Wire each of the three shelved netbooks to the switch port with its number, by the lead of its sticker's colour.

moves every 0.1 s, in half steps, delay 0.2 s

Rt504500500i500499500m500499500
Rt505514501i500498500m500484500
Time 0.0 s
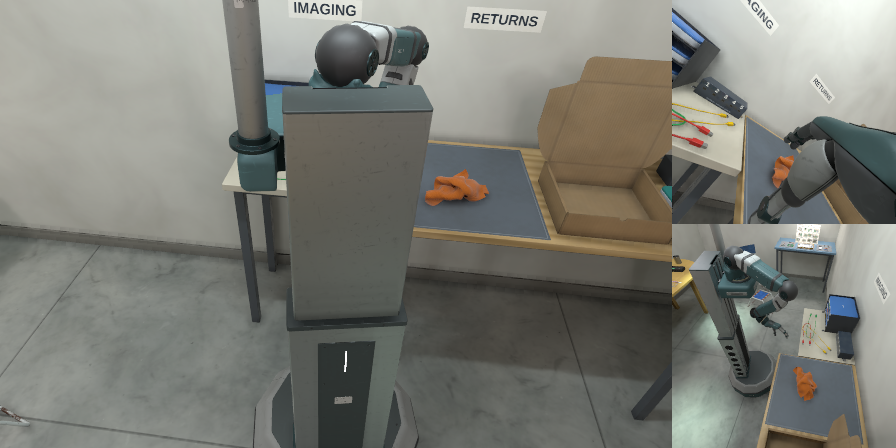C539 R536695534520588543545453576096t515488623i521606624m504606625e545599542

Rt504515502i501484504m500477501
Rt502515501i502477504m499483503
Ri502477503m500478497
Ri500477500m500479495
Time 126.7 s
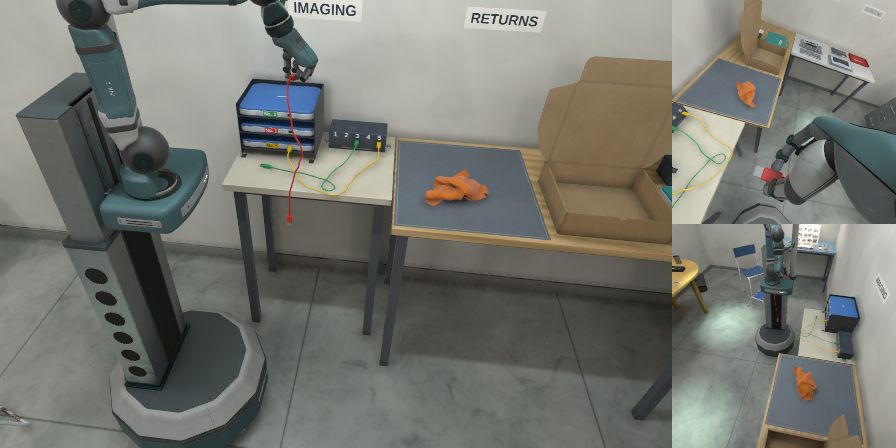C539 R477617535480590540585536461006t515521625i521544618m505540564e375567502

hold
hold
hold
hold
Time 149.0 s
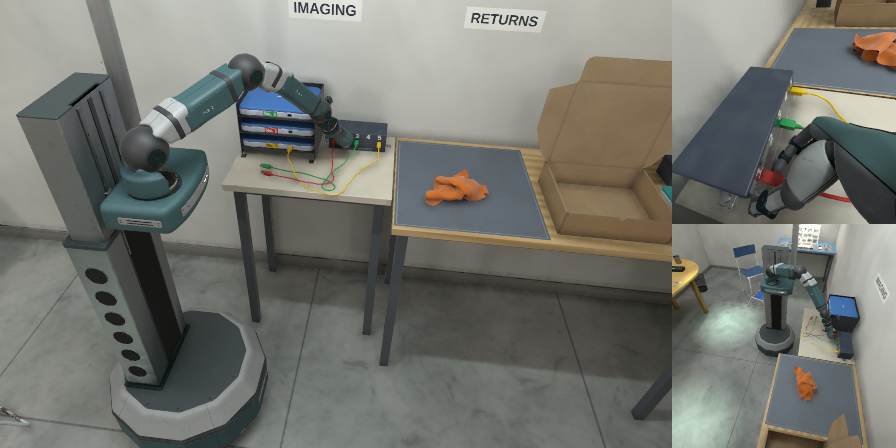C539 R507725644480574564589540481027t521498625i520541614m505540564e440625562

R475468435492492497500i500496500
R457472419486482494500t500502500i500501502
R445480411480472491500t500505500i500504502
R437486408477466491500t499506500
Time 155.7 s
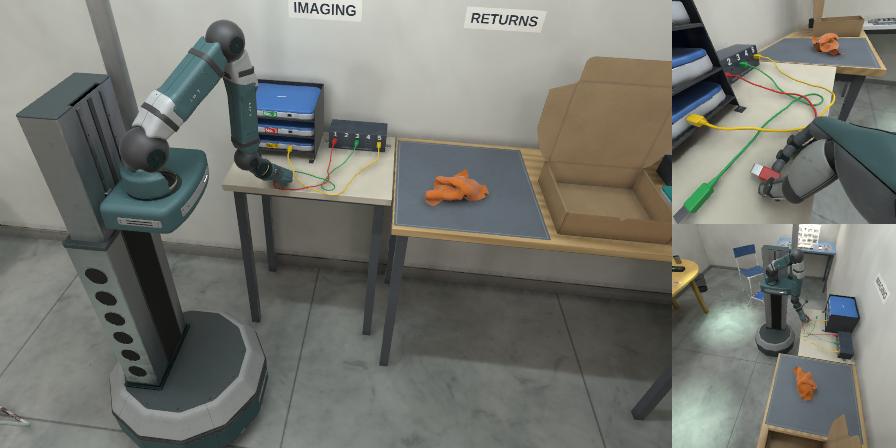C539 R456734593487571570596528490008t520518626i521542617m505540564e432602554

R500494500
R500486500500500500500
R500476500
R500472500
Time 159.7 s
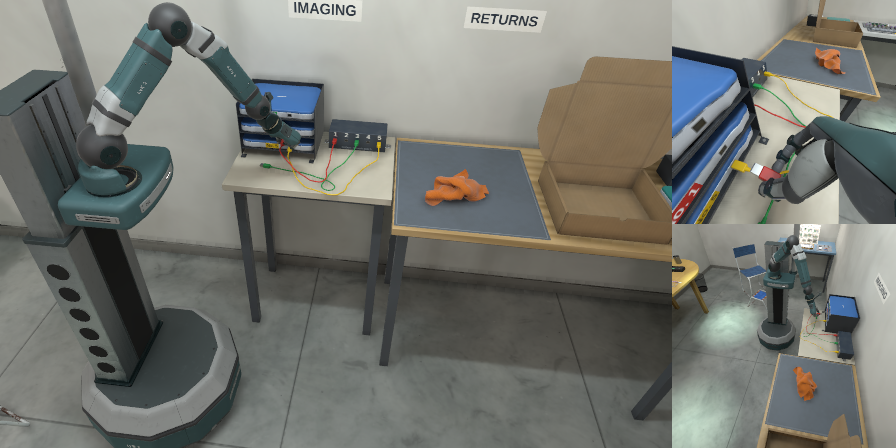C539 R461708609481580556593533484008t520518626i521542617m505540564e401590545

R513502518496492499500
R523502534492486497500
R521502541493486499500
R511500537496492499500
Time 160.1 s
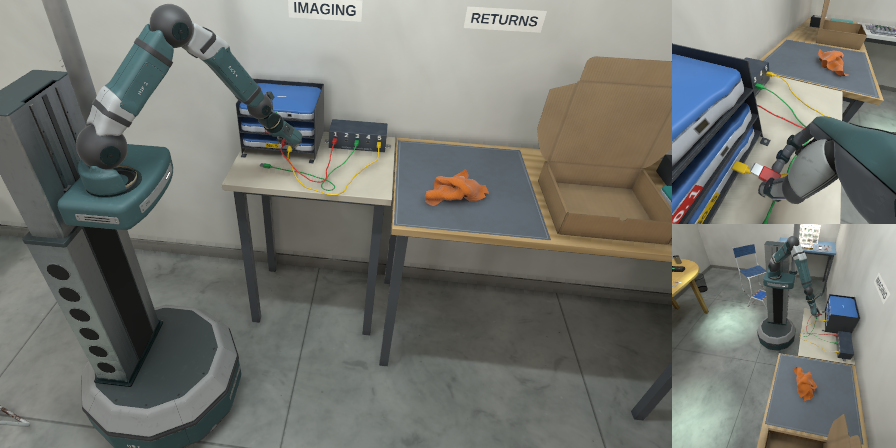C539 R464708613479582553594532488008t520518626i521542617m505540564e403592547

R506498528500496500500
R503500520501498499500
R501500513501498499500
R501498510
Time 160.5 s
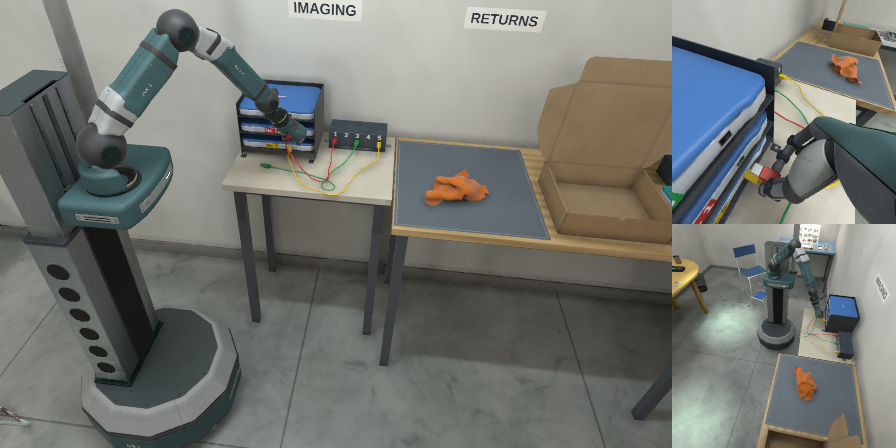C539 R465709619477583551595531492008t520518626i521542617m505540564e404595550

hold
R500500503
hold
hold
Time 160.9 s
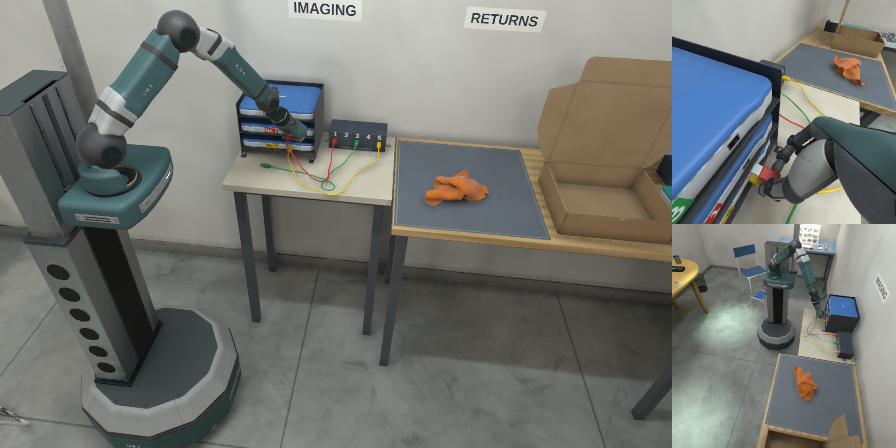C539 R465709621477583551595531492008t520518626i521542617m505540564e404595550

hold
R503500503
R503502506
R503502508500498500500
R501498507
R500498506
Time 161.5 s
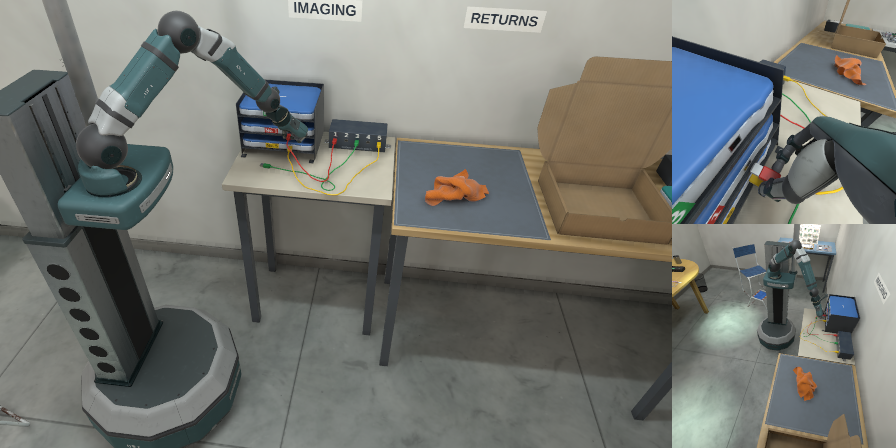C539 R466709621477583551595531492008t520518626i521542617m505540564e404596551

R500498506
R500498506
R500498506
R500498506500498500500
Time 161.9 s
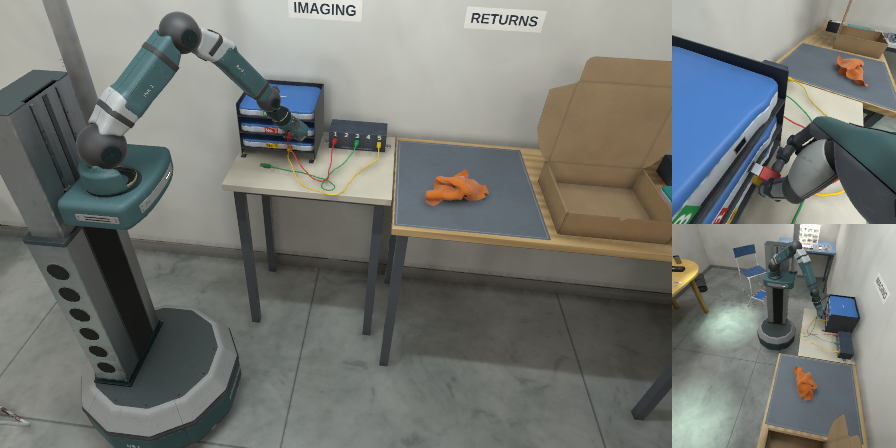C539 R466709623477583551595531493008t520518626i521542617m505540564e404597552

R500498508
hold
hold
hold
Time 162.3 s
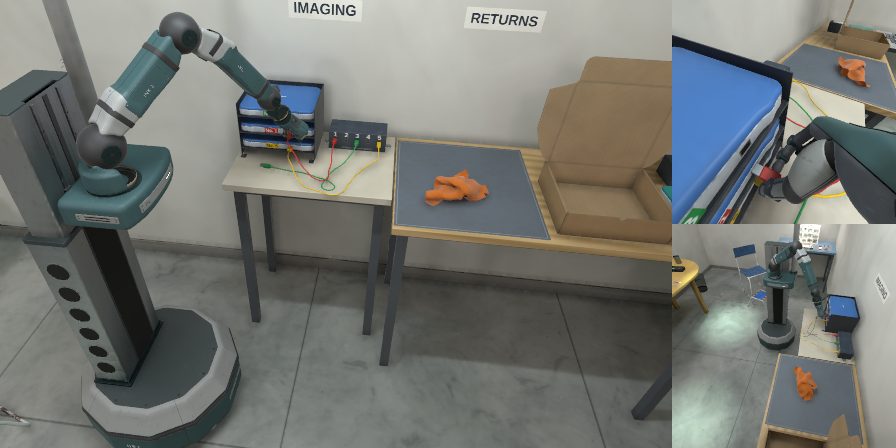C539 R466708624476583550595531494008t519518626i521542617m505540564e404597552

R500498503
R501498507
R501498510
R501498510500498500500
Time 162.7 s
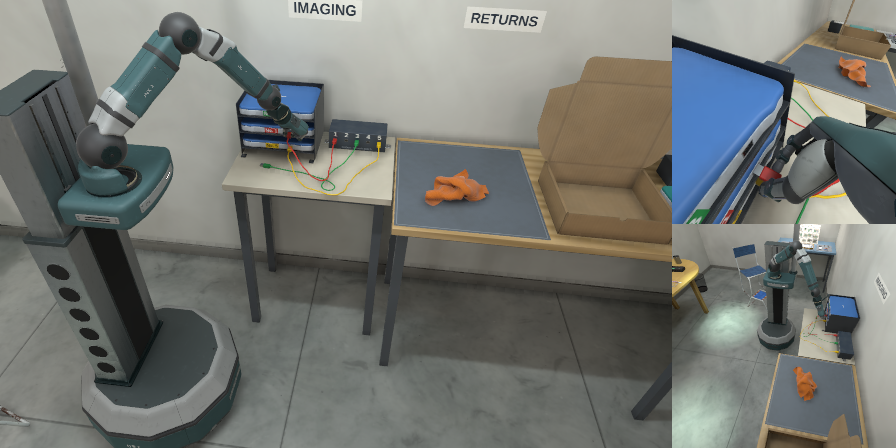C539 R466708625476583551595531494008t519518626i521542617m505540564e404597552

R500500508
R500500508
R500500508
hold
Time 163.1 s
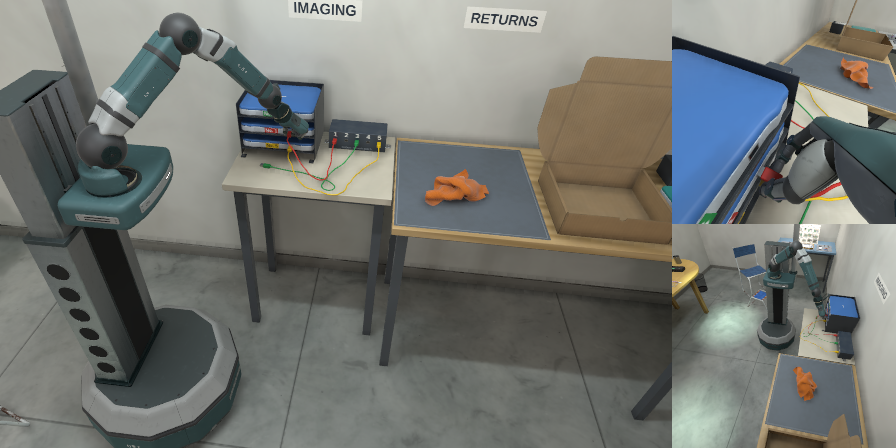C539 R466708626476583550595531495008t518518626i521542617m505540564e404597553

R501502501t505501498i499499499
R501502499t509500497i499498498
Rt511499497
Rt510500498i500497498
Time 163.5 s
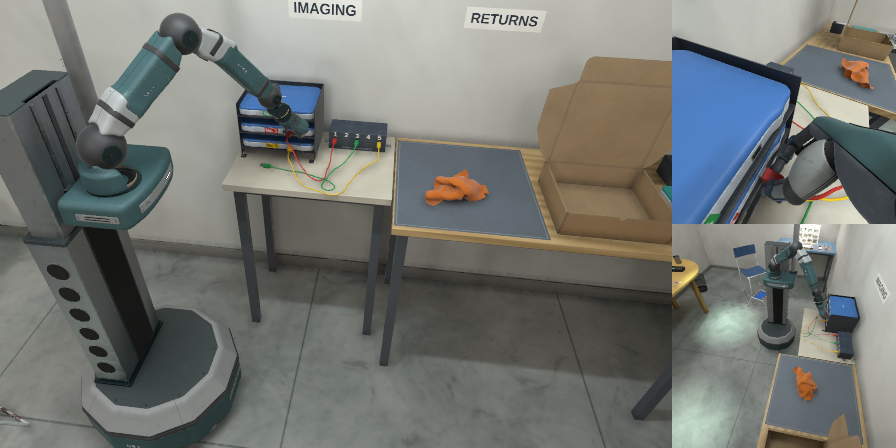C539 R466708626476583550595531495009t521517625i520542616m505540564e404597553

R500500497t505502500i501496498
Rt497505501
hold
Rt495496500i501500500
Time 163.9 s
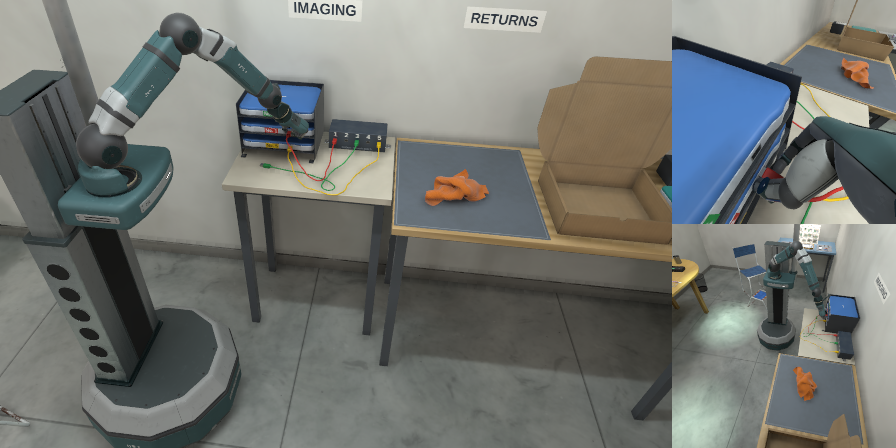C539 R466708626476583550595531495010t527516624i519542616m505540564e404597553

Rt495488500i501499500
Rt495486500
Rt499492500i500498499
Rt501498500i500497499
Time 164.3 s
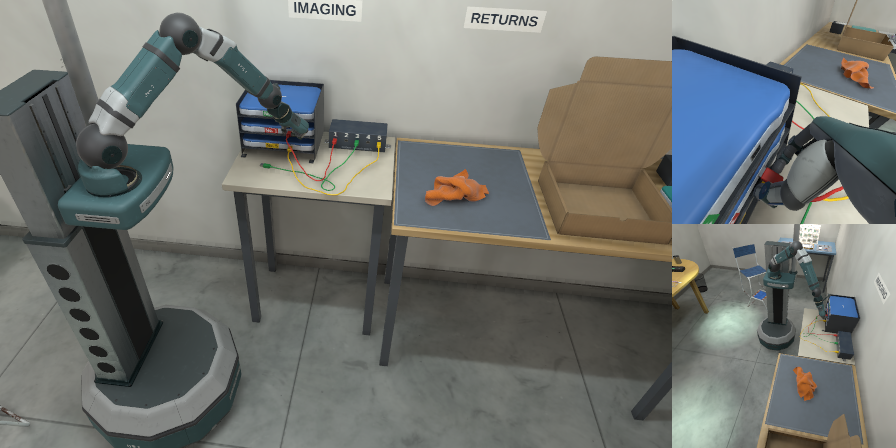C539 R466708626476583550595531495020t522506624i520542616m505540564e404597553

Rt502502499i500497498
Rt502502500
Rt501501500
Ri498497497
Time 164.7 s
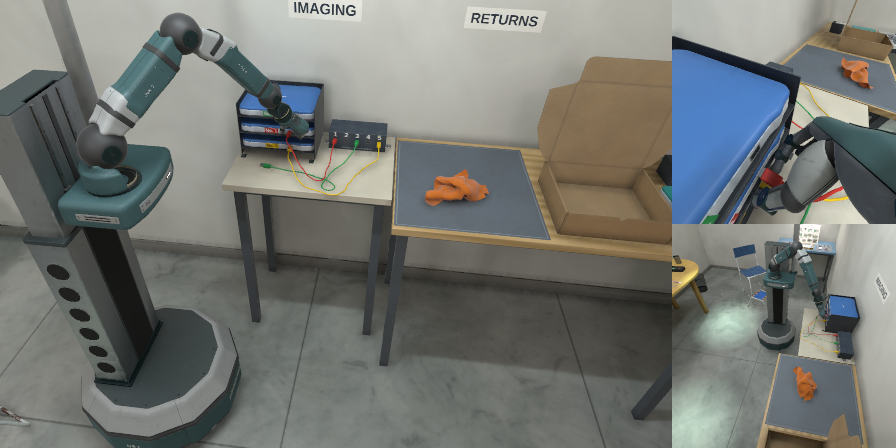C539 R466708626476583550595531495020t523505624i522541616m505540564e404597553

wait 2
R500498494500500500500
R503496489500502500500
R503496477500504500500i499497499
R500498469500504500500i500499501
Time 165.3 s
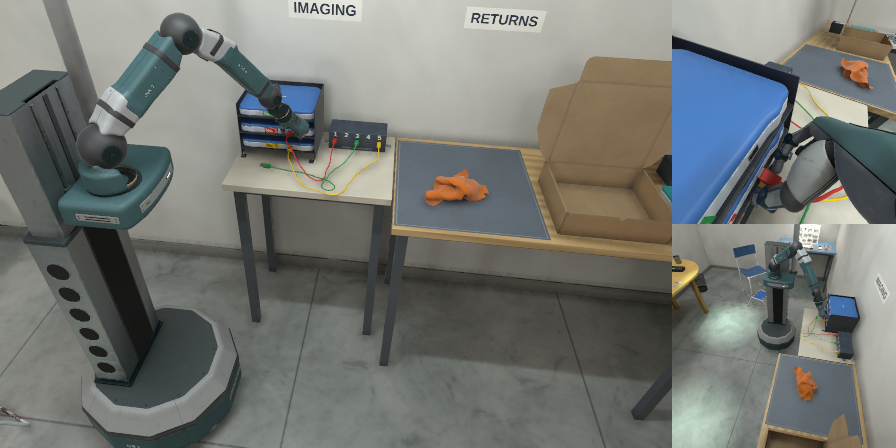C539 R466708625476583550595531494019t524506624i520539614m505540564e404597552

R497500472t499499500i500502502
R494500480500502500500t498499500
R496502487t497500500i500502501
hold
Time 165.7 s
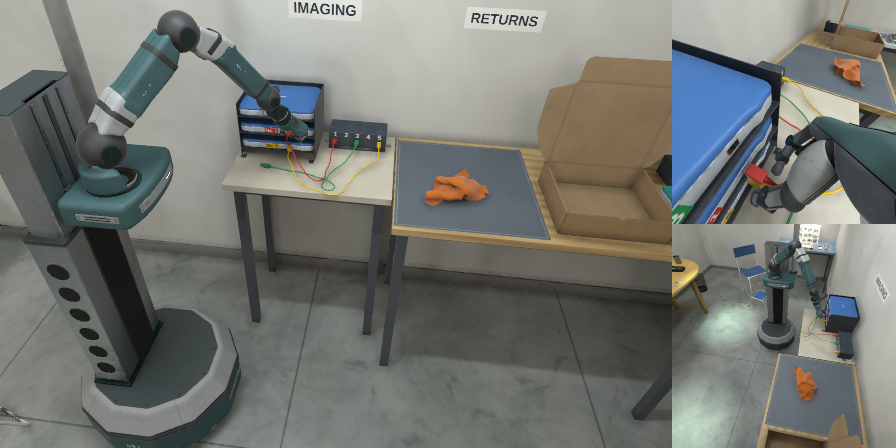C539 R466708620477583551595531492020t523505624i520540615m505540564e404595550

Rt498501500i500501500
R500498500
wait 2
R496500504
R491502508500498500500
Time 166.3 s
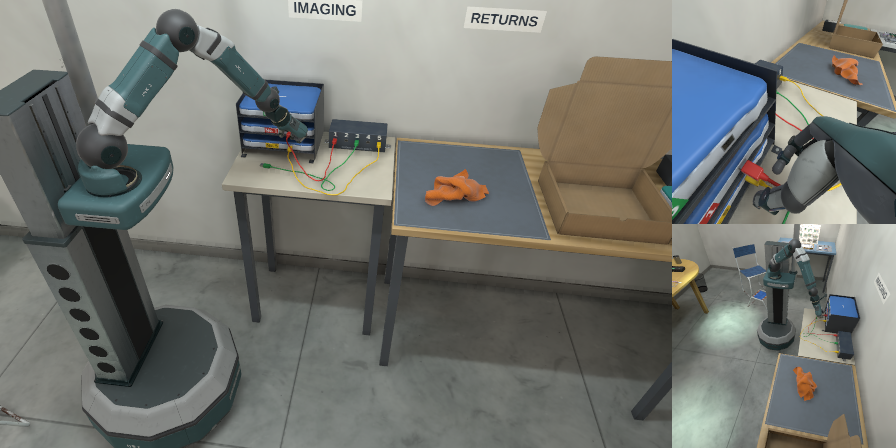C539 R466708619477583551595531492020t520506624i520541616m505540564e404594550

R493502510
R496500510500498500500
R499498510
R500500508
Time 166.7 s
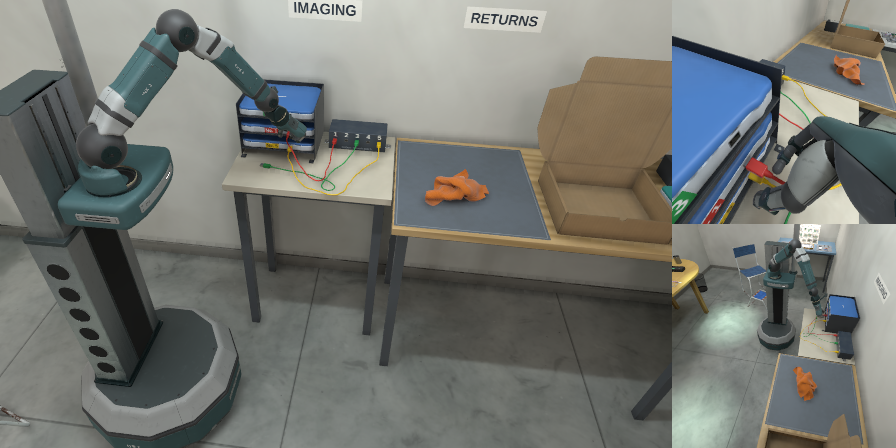C539 R465708620477583551595531493020t520506624i520541616m505540564e403595550

R500500508500498500500
R501500510
R501500513i501501501
R503500514i501502502
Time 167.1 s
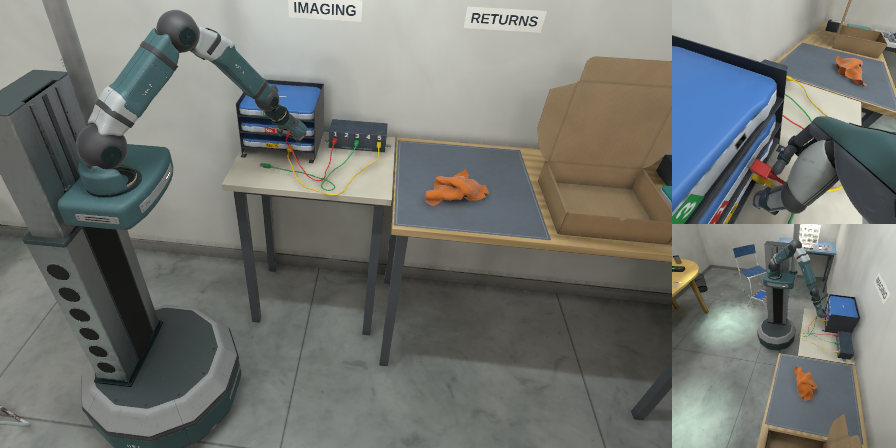C539 R465708622476583550595531494020t520506624i520541615m505540564e404595551

R501500516i501502503
R500500514500498500500i501504504
R500500514i500505504
R503498514i500508504
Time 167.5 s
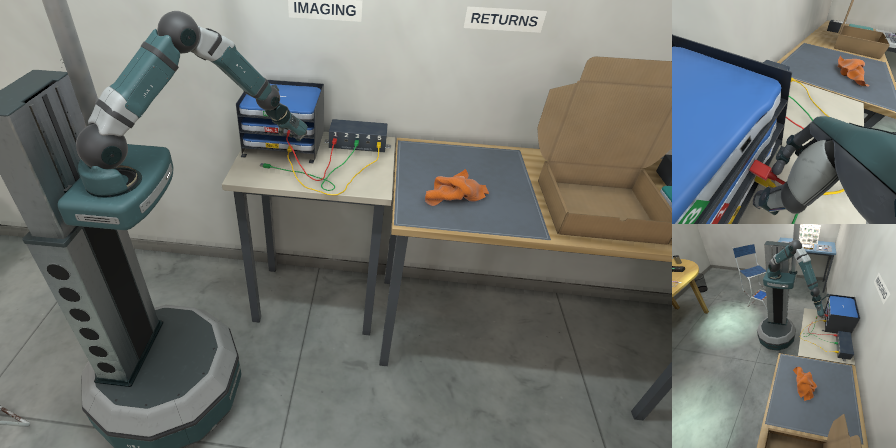C539 R465708624476583550595532494019t520506624i520540615m505540564e404596552

R503498514i500510505
Ri499512505
R503500506i499514506
R503500497501502499500i500514507
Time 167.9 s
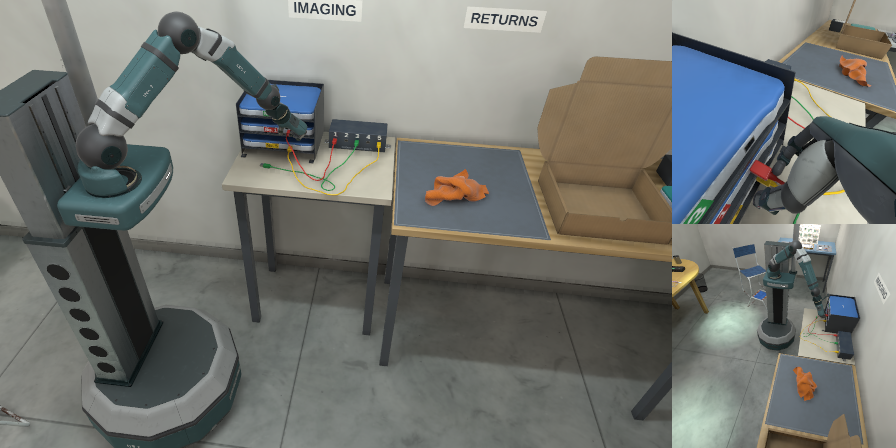C539 R464708624475583550595532494019t520506624i520540615m505540564e404596552

R504500496i502513507
R506502497i502508505
Ri502496500
Ri499490496
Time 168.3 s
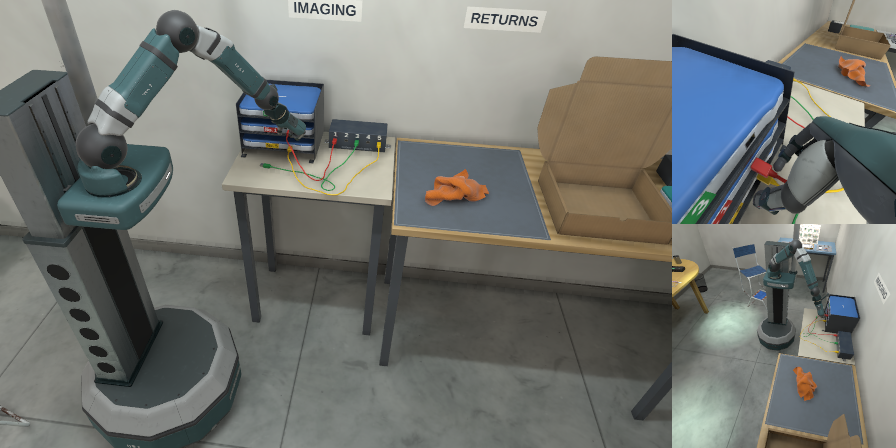C539 R464708624476583550595531494025t520506624i521552621m505540564e403596552

R503498497i498491495
R503500497i499494496
R503498497
R504494496500502500500
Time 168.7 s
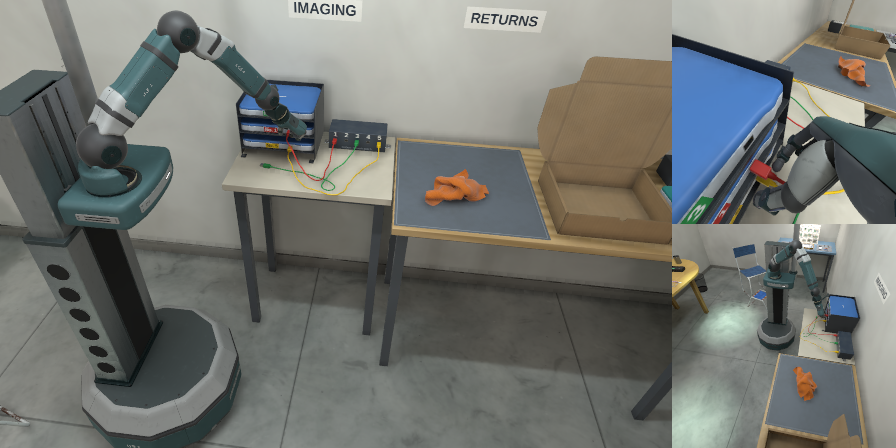C539 R465708623476583550595531494020t520506624i520543617m505540564e404596552

R503484486499500499500
R496474467499498496500
R492472463494486489500
R489480475487466479500
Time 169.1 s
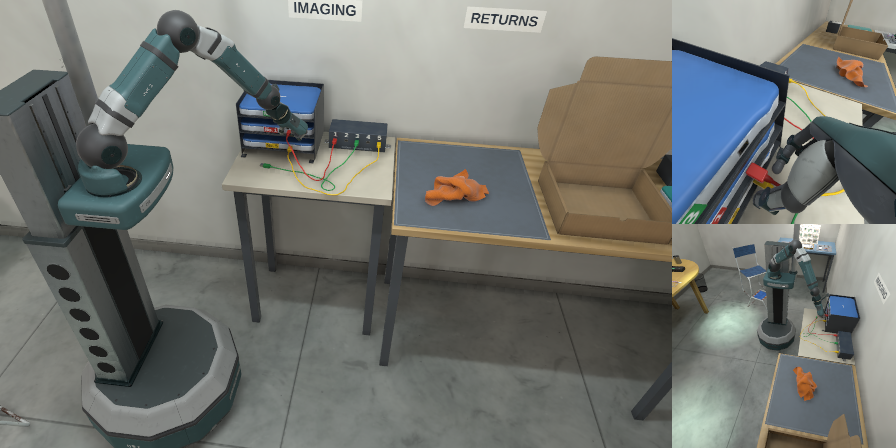C539 R465706621477583550595530494020t520506624i520541616m505540564e403593549

R487494490483454472500
R486502500483450469500
R483506506483450469500
R480508506482450467500
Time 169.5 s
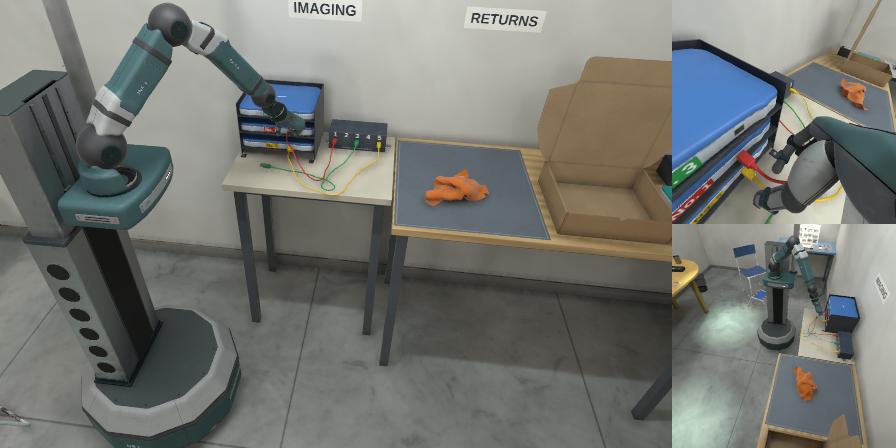C539 R463703616480591537598515516019t520506624i520541616m505540564e400590547

R480510508482450467500
R476512510480450469500
R473514510479450470500
R470518510476450470500
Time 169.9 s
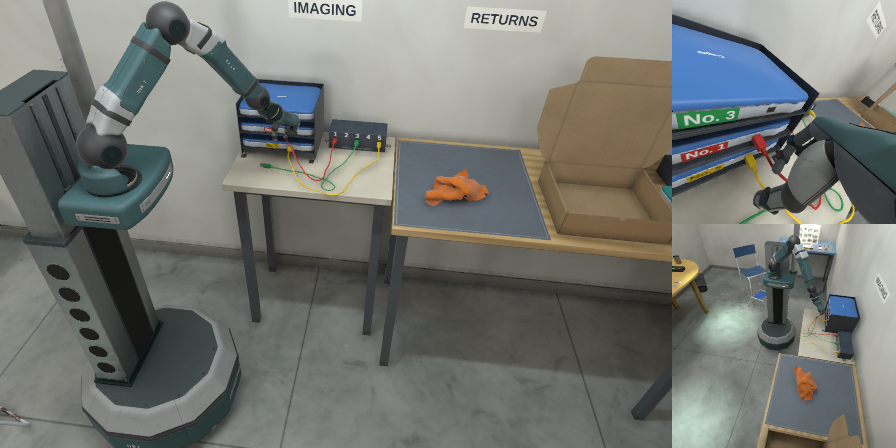C539 R460705617492598519587498549019t520506624i520541616m505540564e399590548

R466524508473450476500
R460530508470450482500
R456538507468454490500
R455546506466462503500
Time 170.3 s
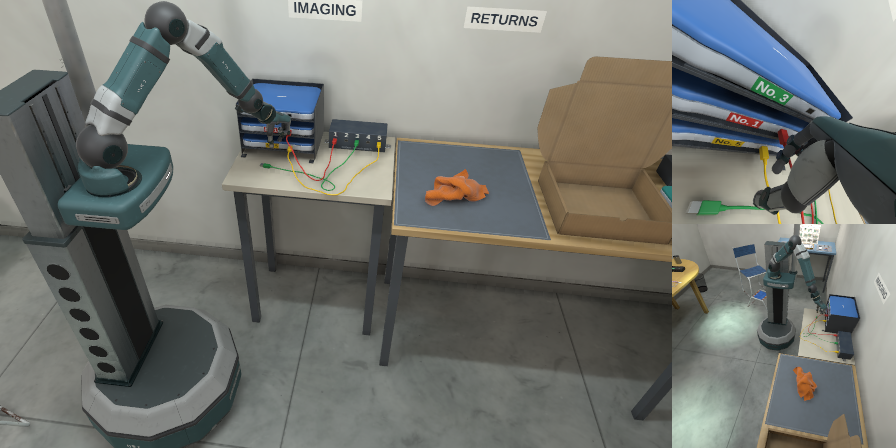C539 R454710618507600501563495578019t520506624i520541616m505540564e397591551

R463550506472474508500
R477548503483486506500
R489540500492494503500
R494526500
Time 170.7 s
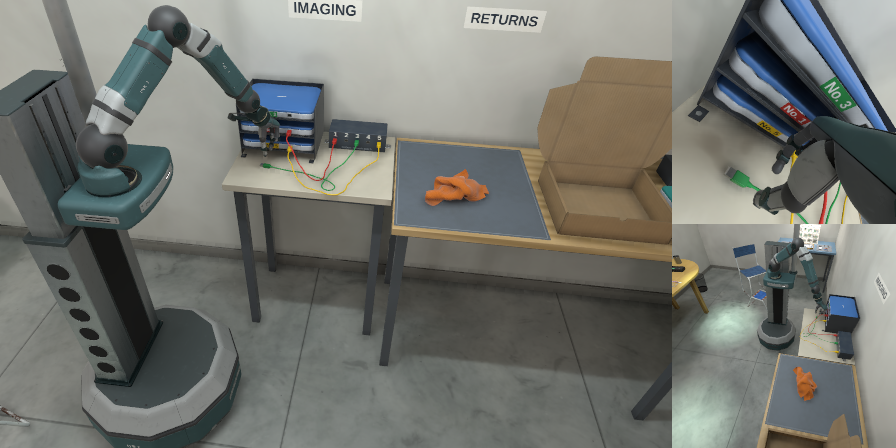C539 R446720618509598481541514590019t520506624i520541616m505540564e398596557

R499516501500500500500
R500510500
R500506500
R500504500
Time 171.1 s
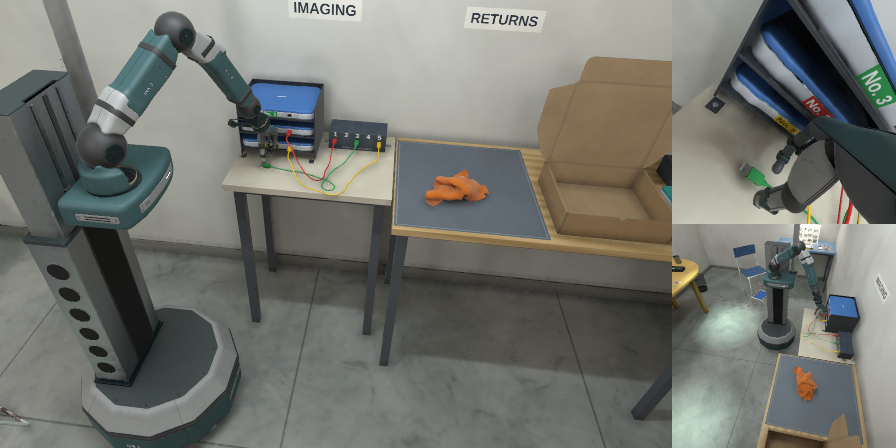C539 R445725618508598480540516590019t520506624i520541616m505540564e399599559

hold
hold
hold
R499510504504500499500
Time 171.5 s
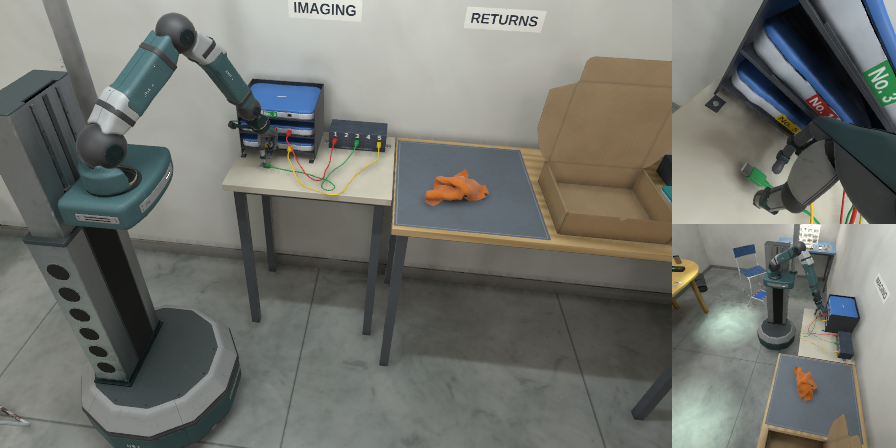C539 R445725618508598480540515590019t520506624i520541616m505540564e399599559

R497522506506502497500
R497526506504502499500
R500522503
R500518500501500499500
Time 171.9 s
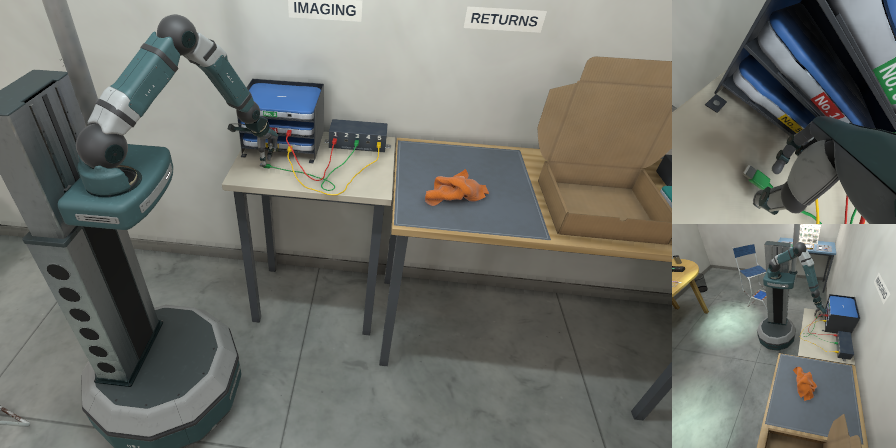C539 R445729619509598482541513590019t520506624i520541616m505540564e400601561

R499514499
R497508497496496501500
R497504494489490503500
R494502491484486504500
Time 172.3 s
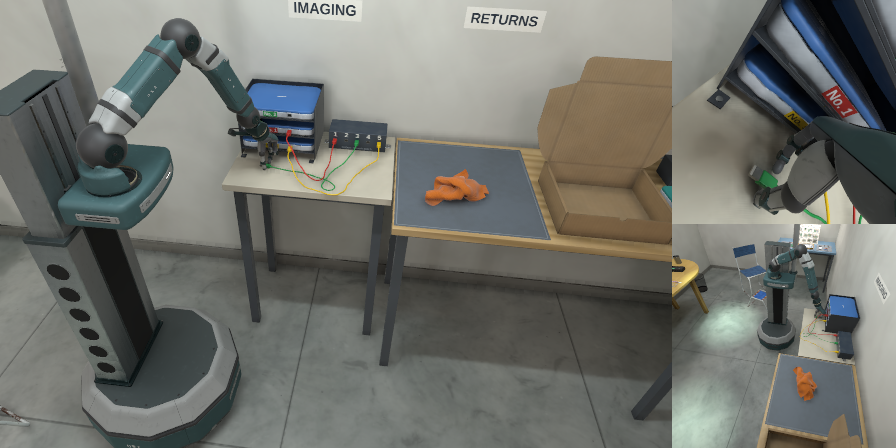C539 R445732619509598482540513591019t520506624i520541616m505540564e401603562

R494504491482484504500
R493504490483484506500
R494504491484486504500
R496502493489490503500
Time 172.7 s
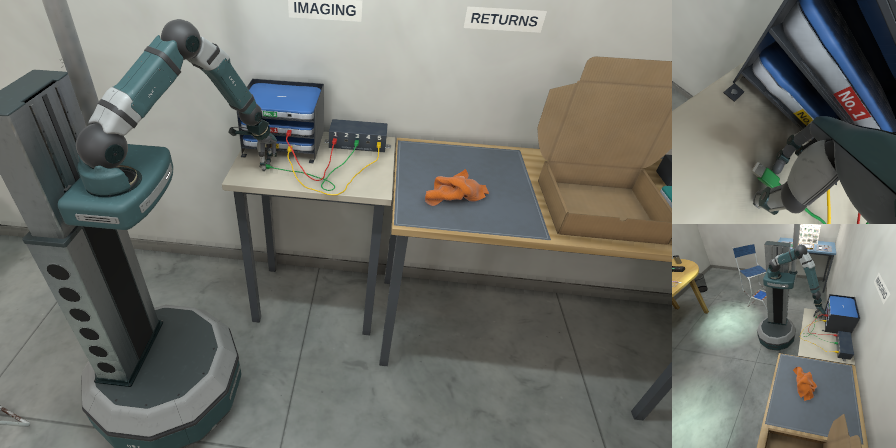C539 R444733617509595471530525592019t520506624i520541616m505540564e401604563

R497500494493494501500
R499500499
R500500500
hold
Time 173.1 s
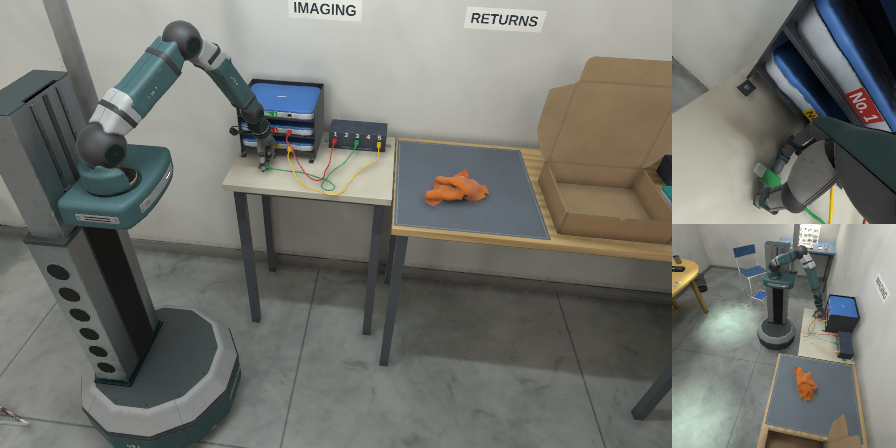C539 R443733615509594466524531592019t520506624i520541616m505540564e401605563

hold
Rt501514500
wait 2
Rt500508500
Rt500511500i499499499
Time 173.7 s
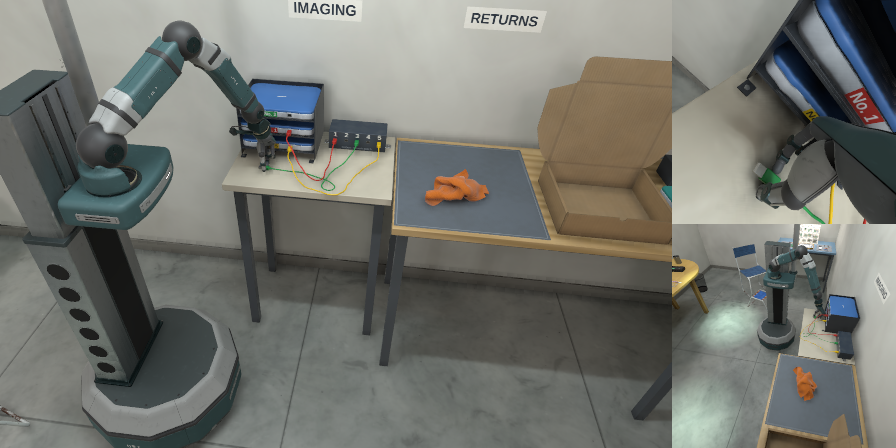C539 R443733615509594466525531592010t521516624i521542616m505540564e401605563

Rt500514500i499498499
Rt501515499i499497498
Ri500495497
R501502501500500500500t500511499i501493496
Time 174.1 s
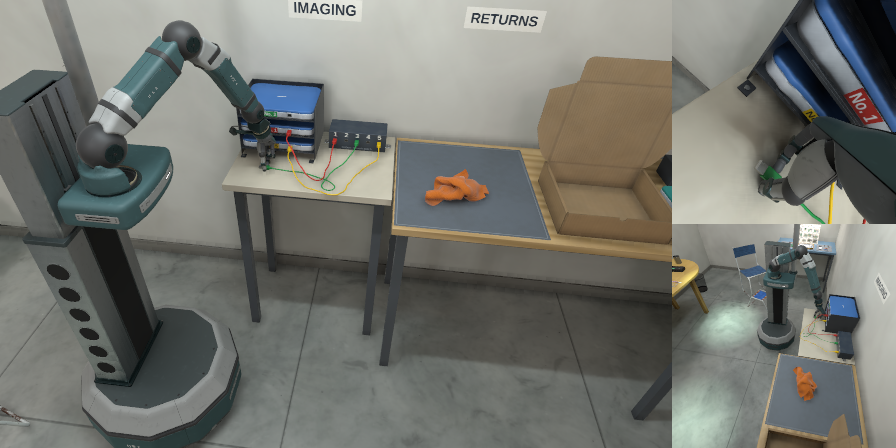C539 R443733615509594466525531592008t521519626i519543617m505540564e401605563

hold
hold
hold
R499502499501512504500
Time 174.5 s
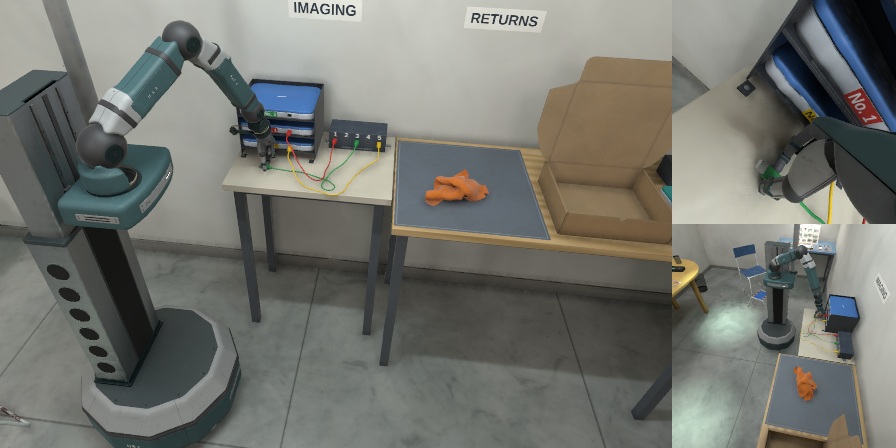C539 R443733616509594466524531592007t521519626i520543617m505540564e401605563

R497500497503524508500
R497500497504536513500
R499498496507544513500
R500498494510552516500
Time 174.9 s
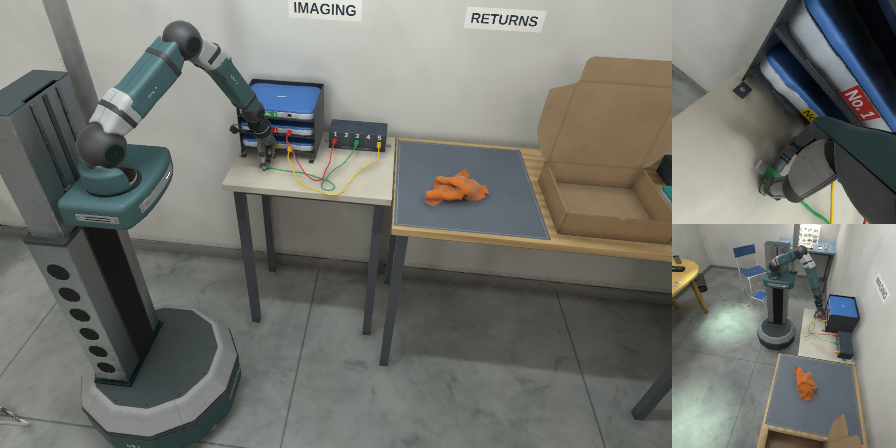C539 R443732615502594467533531589007t520520626i520543617m505540564e402605563

R500498492513560516500
R500498489516564516500
R500500486517568514500
R499502484520570514500
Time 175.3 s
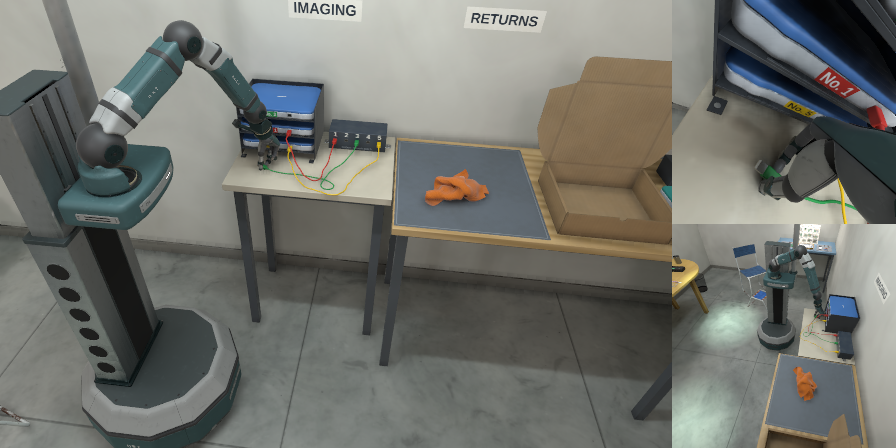C539 R442732614480595478562530572007t520520626i519544617m505540564e402604561

R499502484523570514500
R496502484527568513500
R493506484531566509500
R493506484537560506500
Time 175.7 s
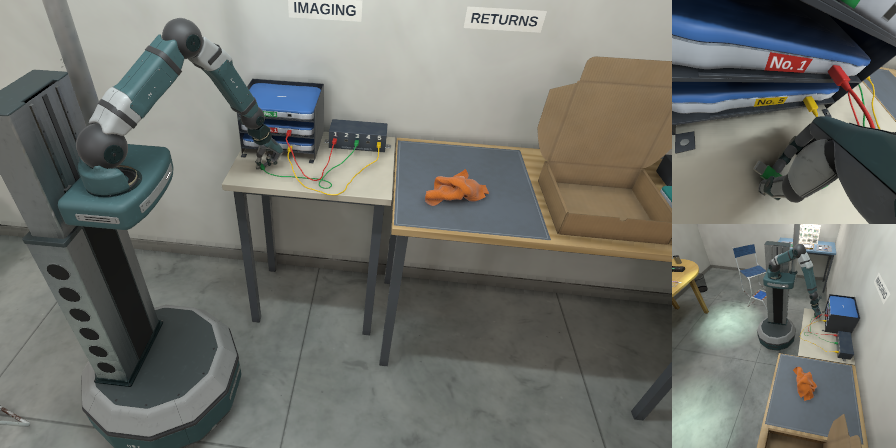C539 R441732613465594506587530539007t520520626i519544617m505540564e403601558

R493506484540556503500
R492508486545548500500
R492510489547540496500
R493510490540532497500t502501498i501497498
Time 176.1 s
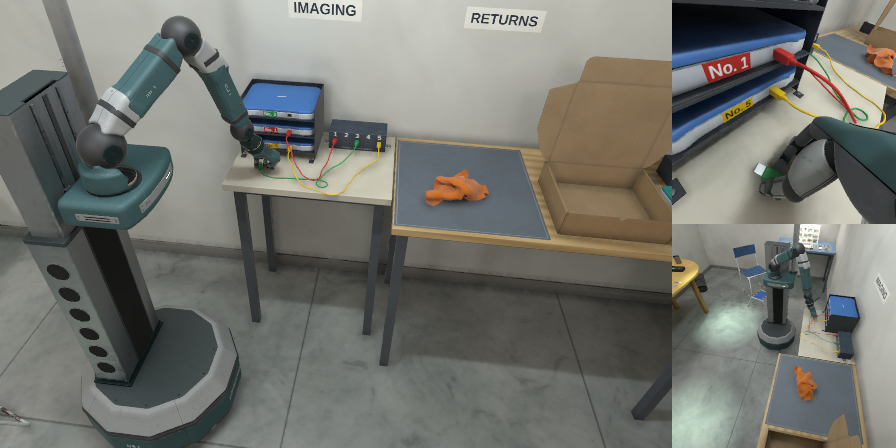C539 R440733611473585545596527507007t520519626i520543617m505540564e403601558

R496510493528524503500t503500497i500496497
R499506499517514503500t503499497i500494497
R499500499t504501497i499493496
R501492499t503505499i500494497
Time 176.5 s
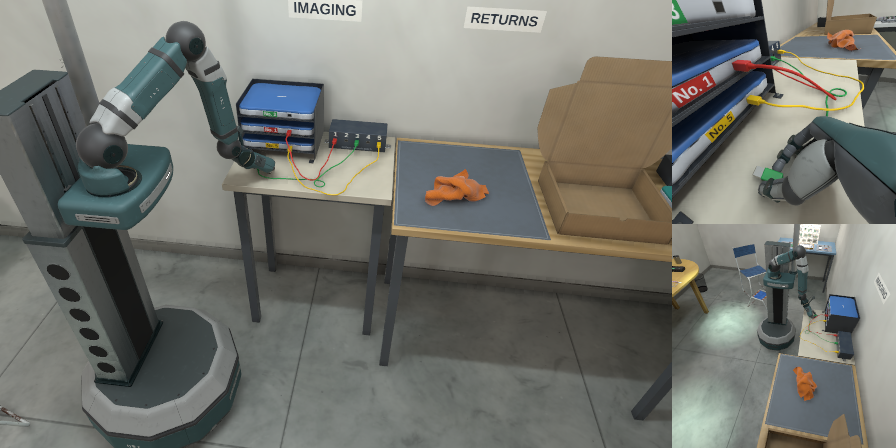C539 R439734611485571569596527493009t521516624i519542616m505540564e405605560

R501484499t501510500i500496498
R500476500t498516500i500498499
R500472500
R500476500
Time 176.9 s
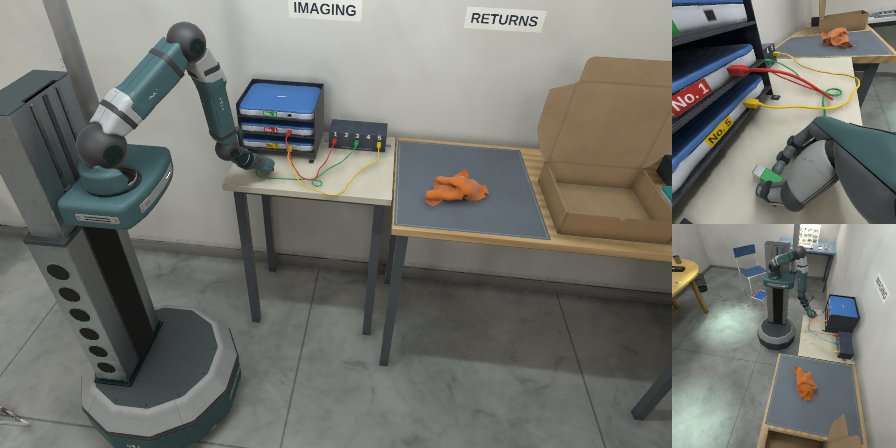C539 R439732611486570570596527492009t523515624i520540615m505540564e404603559

R500484500t499505500i501500499
Rt499505500i501498498
Ri500496497
Rt499505500i499494496
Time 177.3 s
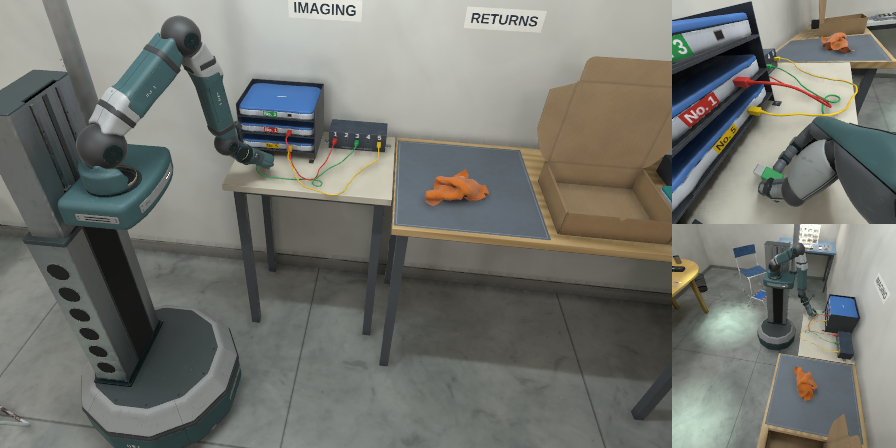C539 R439727611486570570596527492008t521518625i520543617m505540564e403600557

Rt500505500i499493496
Ri500492496
hold
hold
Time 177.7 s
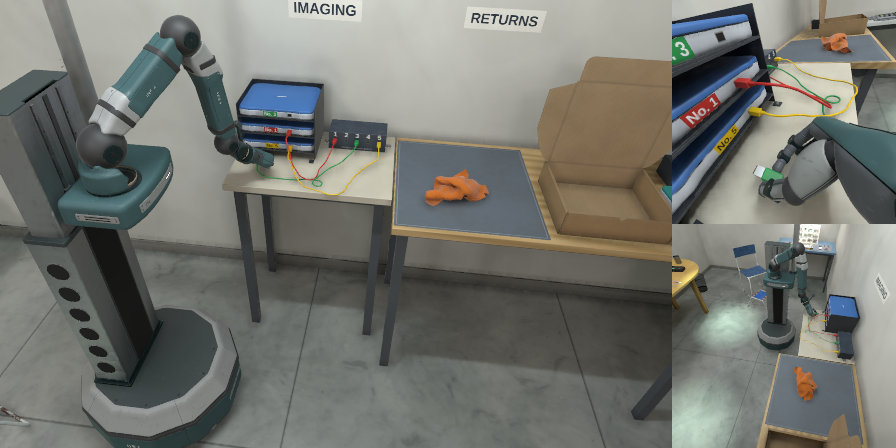C539 R439727611486570570596527492009t519517625i521541615m505540564e403600557

hold
R501470499
R501438499
R507412499497500500500
